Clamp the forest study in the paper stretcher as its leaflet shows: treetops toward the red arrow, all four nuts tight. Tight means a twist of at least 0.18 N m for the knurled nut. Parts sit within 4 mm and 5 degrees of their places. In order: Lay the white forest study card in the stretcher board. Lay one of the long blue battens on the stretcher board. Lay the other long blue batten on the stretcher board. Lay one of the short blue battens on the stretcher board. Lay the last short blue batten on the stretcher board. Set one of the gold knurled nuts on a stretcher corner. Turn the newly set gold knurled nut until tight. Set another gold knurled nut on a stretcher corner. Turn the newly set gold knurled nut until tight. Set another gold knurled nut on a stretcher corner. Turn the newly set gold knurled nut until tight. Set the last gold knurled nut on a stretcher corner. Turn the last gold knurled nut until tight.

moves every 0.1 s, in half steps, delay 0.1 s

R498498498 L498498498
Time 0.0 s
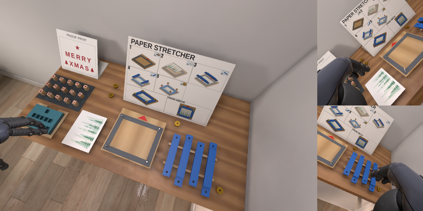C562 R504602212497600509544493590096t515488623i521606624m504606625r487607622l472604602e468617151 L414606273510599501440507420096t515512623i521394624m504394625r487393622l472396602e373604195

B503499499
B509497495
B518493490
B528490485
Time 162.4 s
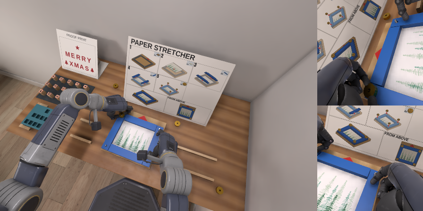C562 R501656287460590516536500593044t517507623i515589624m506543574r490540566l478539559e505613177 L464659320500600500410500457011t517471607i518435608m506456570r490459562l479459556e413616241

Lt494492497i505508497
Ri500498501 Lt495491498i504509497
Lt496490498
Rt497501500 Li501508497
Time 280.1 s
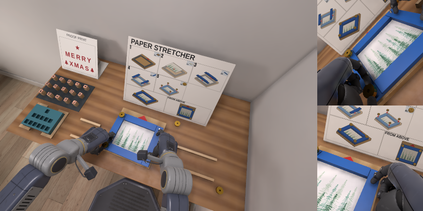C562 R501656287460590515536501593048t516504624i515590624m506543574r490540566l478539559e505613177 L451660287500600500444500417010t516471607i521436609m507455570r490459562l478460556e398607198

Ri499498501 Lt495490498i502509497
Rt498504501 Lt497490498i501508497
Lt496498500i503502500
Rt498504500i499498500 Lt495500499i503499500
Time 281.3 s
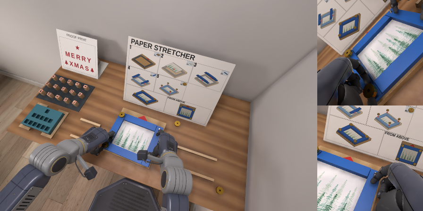C562 R501656287460590515536501593048t516504624i515590624m506543574r490540566l478539559e505613177 L451660287500600500444500417015t518474606i518431608m507455570r490459562l478460556e398607198

Lt500492498i501509498
Lt498493499
Rt498505499 Li502507498
Lt496493498i503507497
Lt495493497i504507497
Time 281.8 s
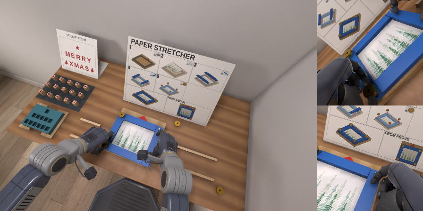C562 R501656287460590515536501593048t516504624i515590624m506543574r490540566l478539559e505613177 L451659287500600500444500417011t518471607i518435608m507455570r490459562l478460556e398607198

Rt498504500 Lt494492497i504508497
Lt494491497i504509497
Rt497504500i498495501 Lt494491498i503509497
Rt498504500 Lt495490498i502509498
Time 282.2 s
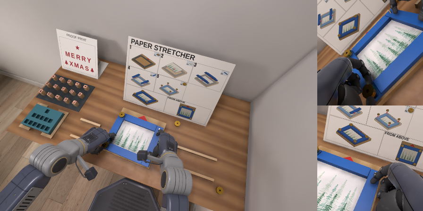C562 R501656287460590515536500593046t517506623i515590624m506543574r490540566l478539559e505613177 L451660286500600500444500417009t513470607i524437608m507455570r490459562l478460556e398607198

hold
Rt498504500 Lt499495498i500505498
Ri499496500 Lt497499499i502500499
Rt498504500 Lt495502499i503497499
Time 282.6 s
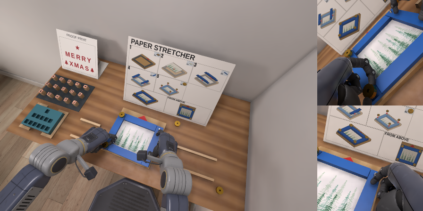C562 R501656287460590516536500593045t516507623i514589624m506543574r490540566l478539559e505613177 L451660286500600500444500417006t507468607i529440609m507455570r490459562l478460556e398607198

Lt497502499i501496499
Rt498505500 Lt503504500i496495500
Lt510504500i491494500
Lt513504500i489496500
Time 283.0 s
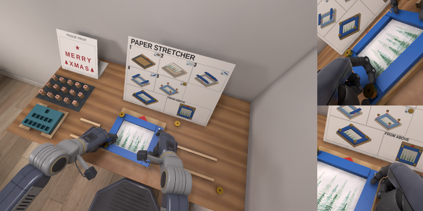C562 R501656287460590515536500593045t516507623i514589624m506543574r490540566l478539559e505613177 L451660287500600500444500417010t504471606i530436608m507455570r490459562l478460556e398607198

Ri500496500 Lt499500500i501500500
Rt498505501 Lt501501500i499500500m500501503r500500502l500500501
Lt503502500i496499500m500501505l500500502
Lr500500502
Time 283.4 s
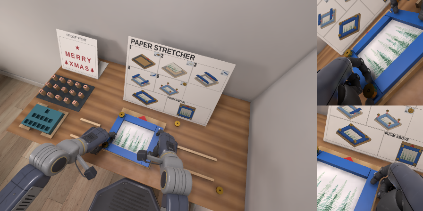C562 R501656287460590515536500593044t516507623i515590624m506543574r490540566l478539559e505613177 L451660287500600500444500417014t511473607i524432608m507456570r490459562l478460556e398607198

Rt498505500i499495500 Lt504503500i496498500r500500502l500500502
L500498500500502500500i498498500
Rt498504500 Lt500501500r500500502
L500498502r500501501l501501501
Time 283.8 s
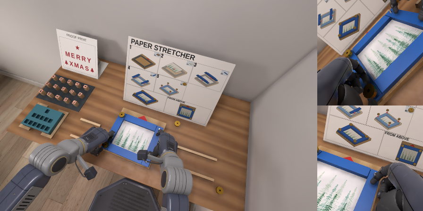C562 R501656287460590515536501593044t516508624i515589624m506543574r490540566l478539559e505613177 L451659287500600500444500417019t517477606i518430608m507456575r490459565l478460558e398607198

hold
Lt501491500i501509500l501501501
Lt500493500i500502499m500500499
Rt498503500 Lt501492497i502508496m500500497r500500498l500500499
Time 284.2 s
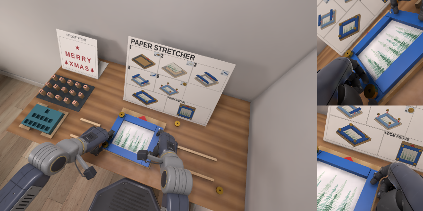C562 R501656287460590515536501593044t517507624i515589624m506543574r490540566l478539559e505613177 L451659287500600500443500418017t517475607i517431608m507456575r490460566l479461559e398607199

Ri500497501 Lt500503499i500502499m499500500r500499500l500500501
Lt501495497i502509497m500500499r500499499l500500499
Lt501487495i502515494m500500497r500500497l500500497
Lt501484493i503516492r500500497l501500497
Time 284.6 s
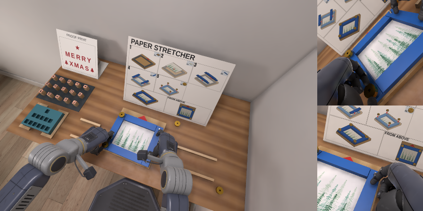C562 R501656287460590515536501593043t517507624i515588624m506543574r490540566l478539559e505613177 L451659287500600500443500418012t517473606i518436607m506457573r490459565l479461559e398607199

Lt501487495i502513494m500500497r500500497l501499497
Rt497502499 L500502500500508502500t501490496i502511496m500500497r500500497l501499498
Ri499498500 L500502500500520502500t501492497i502509497m500500497l501499498
Rt497502500 L500502500500528500500t500491497i502511496m500500497r500500497l500500498
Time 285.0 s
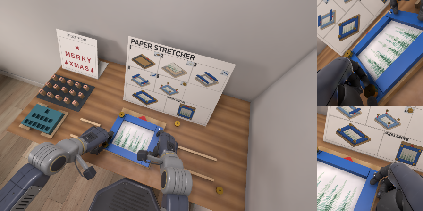C562 R501656287460590515536500593043t517507624i515588624m506543574r490540566l478539559e505613177 L451659287500600500441500419011t518472606i518436607m506456569r490460561l479460555e398607199

Ri499499500 L502502500500532500500t500489495i503513494m500500497l500500498
L502502498500534500500t500487494i503515492m500500497r500499497l500500498
L502502498500534500500t500485493i503516491m500500497l500499498
L502502498500534500500t499484492i502518490m500499498
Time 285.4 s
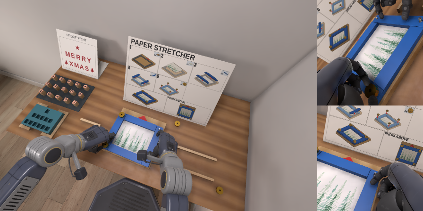C562 R501656287460590515536500593043t516507623i515588624m506543574r490540566l478539559e505613177 L451659287500600500425500434010t519471606i519436608m506456565r490459558l479460553e396609203

Ri499500500 L502502498498534500500t499482491i503520488r499499499l500499499
L502502498498526500500t499490496i499512494
Lt502500500i493500499m500501501r500500501l500501501
L497502506502496500500t503502500i496498500r501501501l500501501
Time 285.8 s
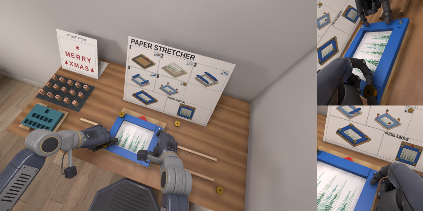C562 R501656287460590515536500593043t516508624i515588624m506543574r490540566l478539559e505613177 L451659286500600500412500453010t516471606i522436609m506455563r490458557l478459551e397610207

Ri499500500 L497502506500488500500t503504500i499497500
Ri499500500 L498500504500482500500t501505501i499496500
Rt497501500i500501500 L498500502500480500500t499505500i498495499m500500503r500500502l501500502
L500500500500486500500t498502500m500500506r500502503l501501504
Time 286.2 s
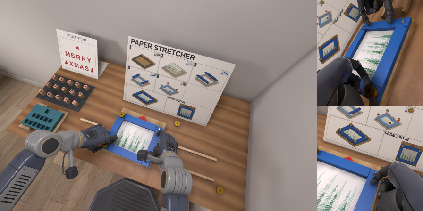C562 R501656287460590515536501593043t516508624i515588624m506543574r490540566l478539559e505613177 L451659287500600500415500448015t519475607i519433609m507457564r491459558l478460552e397610206

Lm500500506r499501505
Rt497500500 Lm500500506r499500504l500500503
Lt499500500m500500504r499499503l500500503
Lm500500503r500499503l500500502
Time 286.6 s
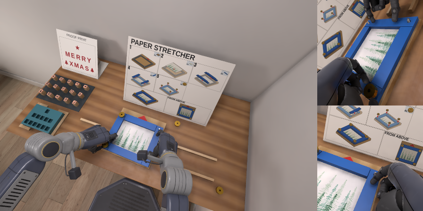C562 R501656287460590515536501593043t516508623i515589624m506543574r490540566l478539559e505613177 L451659287500600500418500442019t518477607i517429608m506457571r490460562l479460556e396609205

Lr500500502
Rt497500500 Lr500500502l500500501
L500500500500492500500m500500501
Rt497499500 L500500502500482500500
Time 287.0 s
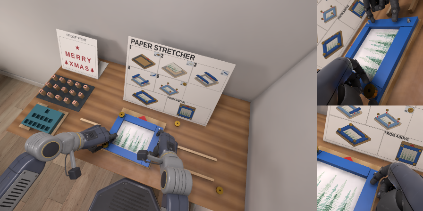C562 R501656287460590515536501593043t516508623i515589624m506543574r490540566l478539559e505613177 L451659287500600500419500442019t517477607i517429608m506457574r490460566l478460559e396609205

L500500502500474500500
Ri499502500 L500500500500472500500
L500500500500472500500
L500500500500472500500
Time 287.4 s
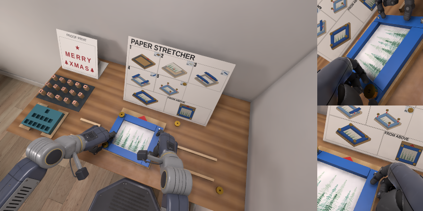C562 R501656287460590515536501593043t516508623i515589624m506543574r490540566l478539559e505613177 L451659287500600500431500428019t517477607i517429608m506457574r490460566l478460559e396608202

L500500500500478500500
hold
hold
Rt497498500
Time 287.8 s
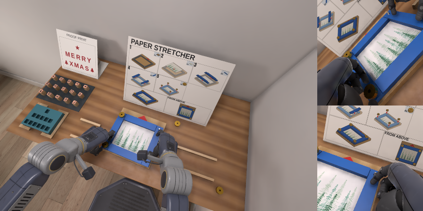C562 R501656287460590515536501593043t516508623i515589624m506543574r490540566l478539559e505613177 L451659287500600500441500419019t517477607i517429608m506457574r490460566l478460559e397607199

Lt501491500i501508500
Lt500492500i500504500
Ri500503501 Lt500492497i501507497m500500498r500500498l501500499
Lt500504499i501505500m500499500r500500501l500501500
Lt500498498i501507498m500500499r500500499
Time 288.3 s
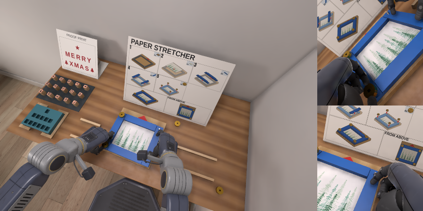C562 R501656287460590515536500593043t516508623i515588624m506543574r490540566l478539559e505613177 L451659287500600500441500420011t517471606i518434607m506457573r490460565l479460559e397607199

Ri499503500 Lt501490496i502512495m500500497r500500497l500500498
Ri499504499 L500500500t502481492i503516490r500500497
Rt497498500 Lm500500497r500500497l501499497
L500500502500506500500t502480491i504519489m500500497r500500497l501499498
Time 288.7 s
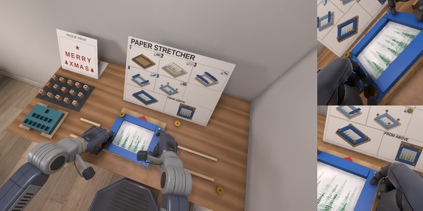C562 R501656287460590516536500593043t516508623i515589624m506543574r490540566l478539559e505613177 L451659287500600500441500420011t517472606i518436608m507457571r490460563l478461557e397607199

L500502502500520502500m500500497l501499498
Rt497497500 L500502502500530500500m500500497r500500497l500499498
Ri499504500 L500502500500534500500m500500497r500499497l500500498
L502502500500534500500
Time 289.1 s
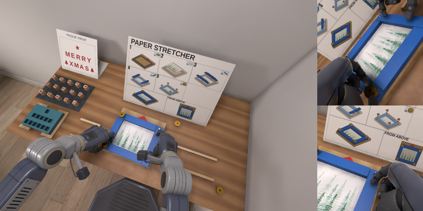C562 R501656287460590515536501593043t516508623i515589624m506543574r490540566l478539559e505613177 L451659287500600500429500430010t519471606i518436608m507456567r490460560l479459554e396608202

L502502500500534500500i504520488m500500497r500499498l500499498
Rt497497500 L502502500500534500500
L502502498500536500500
L502502498500528498500t499490496i502511495
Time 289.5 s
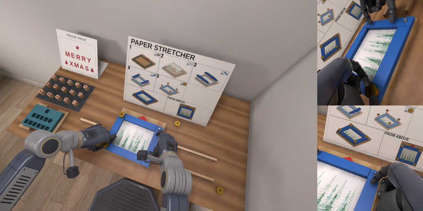C562 R501656287460590515536501593044t516508623i515590624m506543574r490540566l478539559e505613177 L451659287499600500414500450010t521471607i518436608m507456564r490459557l478459552e396610206

Rt497497500 Lt499500500i499500500m500500501r500500501l500501501
L502502498500500500500t499502500i499499500
Rt497497500i499502499 L502502498500490502500t499503500i500497500
L500500500500484500500t499504500i500496499
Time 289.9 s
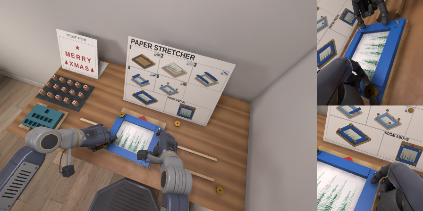C562 R501656287460590515536501593045t516507623i515591624m506543574r490540566l478539559e505613177 L451659287500600500410500456012t521473607i517434609m507456565r490459558l478459553e397611208

L500500500500482500500t498505501i499494499m500500503r500501502l500500501
Ri499501500 L500500500500486500500t497503500i499496500m500500506r500502503l501501504
Ri499500500 L500500500500492500500m500500506r500502503
Rt497496500 Lt498499499m500500506r500500502l501501504
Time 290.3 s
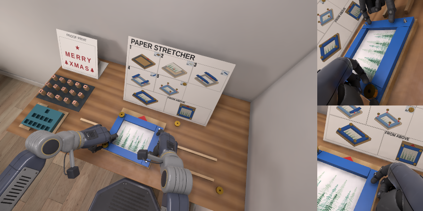C562 R501656287459590514536501593045t516507623i515591623m506543574r490540566l478539559e505614178 L451659287500600500416500446020t518477607i517429608m507457569r490460561l478460555e396610206

L500500500i500501500r500500502
Ri500499501 Lr500500502l500500502
Lm500500501r500500502l500500502
Ri499499501 Lr500500502
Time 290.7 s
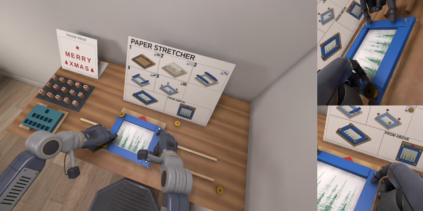C562 R501656287460590515536501593045t516507624i515590624m506543574r490540566l478539559e505614178 L451659287500600500416500446018t517477606i517430608m507457573r490461563l479461559e396610206

L500500500500492500500
Ri499499500 L498500500500478500500r500499501
L498500500500468500500r500499501
Ri499499500 L500498498500464500500
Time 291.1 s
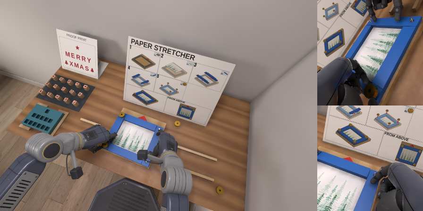C562 R501656287460590515536500593045t516506624i515590624m506543574r490540566l478539559e505613177 L451659287500600500422500437018t517476606i517430608m507457574r490460565l479461560e396609204

L500498498502472500500
L500500498502486500500
Ri499498500 L500500500
Rt497496500
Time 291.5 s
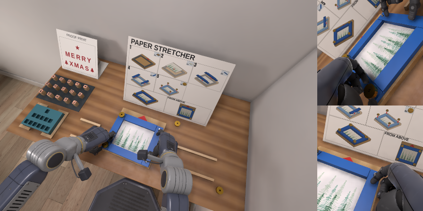C562 R501656287460590515536501593045t516506624i515590624m506543574r490540566l478539559e505613177 L451659287500600500434500425018t517476606i517430608m507457574r490460566l479461560e396608201

Lt501496500i501505499
Lt501489501i502511500
Lt500496499i501505498l500500499
Lt500490496i501509495m500500497r500500497l500500497
Lt502484492i503514491
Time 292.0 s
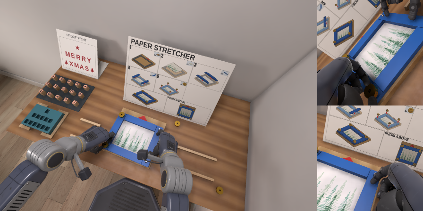C562 R501656287460590515536501593046t516506624i515590624m506543574r490540566l478539559e505613177 L451659287500600500434500425011t517472607i518436608m507457574r490460566l479461560e396608201

Lt502482492i503516491m500500497r500500497l501500497
Ri500498500 L500500500500502500500t502480491i503518491m500500497r500500497l501499498
L502500500500512500500m500500497l501499498
Ri500497500 L502500500500522500500i503519490m500500497r500500497l500500498
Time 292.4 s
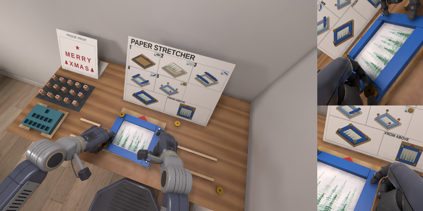C562 R501656287460590515536501593045t516506624i515590624m506543574r490540566l478539559e505613177 L451659287500600500433500425010t518471606i518435607m507457570r490460562l479460556e396608201

L502502498500528500500t501480490m500500497r500500497l500500498
L504502496500530500500
Rt497496499 L504502496498530500500m500500497r500499498l500499498
L504502496498530500500
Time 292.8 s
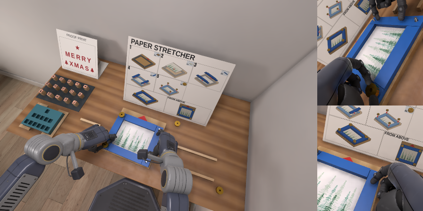C562 R501656288460590515536501593046t516506624i515590624m506543574r490540566l478539559e505613178 L450659287500600501421500438010t520471607i522436608m507457566r491460559l479460553e395609204

L504502494500530500500
Rt495497500 L503502494500528500500t498484493i499516491m500499499r499499499l500500499
L502502496498520500500t499494498i499505498m500499500r499500500l501500500
L502504496498508500500t500501500i501500500m500500501r500500501l500500501
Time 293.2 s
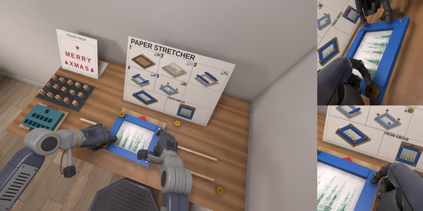C562 R501656288460590515536500593046t516505623i515589624m506543574r490540566l478539559e505613177 L451659287500600501411500455010t522471607i521435609m507456564r490459557l479459552e396611208

Rt497496500 L500502496500494500500t499502500i501498500l500500501
Rt497495500i499497501 L500502498500486500500t500504501i501496500
L500502500500484500500t500505500i501495500
L498500500500484500500t498504500i498495500m500500504r500501503l501501502
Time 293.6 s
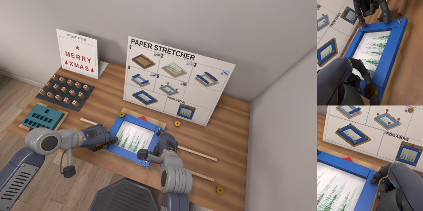C562 R501656288460590515536501593046t516505623i515589624m506543574r490540566l478539559e505614177 L451659287500600500412500453013t521473607i522433609m507456565r490459558l478459553e396610207

Rt497495499 L498500498500490500500t497502499m500500506r500502503l501502503
Lt497500499i496499499m500500506r500502503l501502503
Lt498500499m500500505r500500502l500502503
Rt495498500i499497500 Li498501499r500500502l500500502
